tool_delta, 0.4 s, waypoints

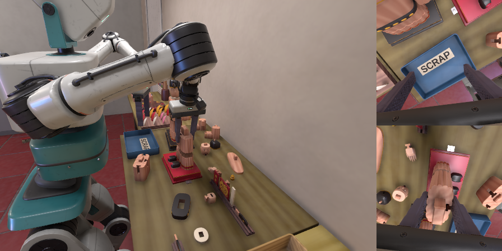R -8 372 710, -7 98 19, -94 0 -35, 50. L -208 361 883, 0 100 0, -6 0 -100, 110. Base. Camera 518, 1 41 91, 100 -1 0

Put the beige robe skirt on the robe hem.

R500499510500501500490 L499499500 B500500500
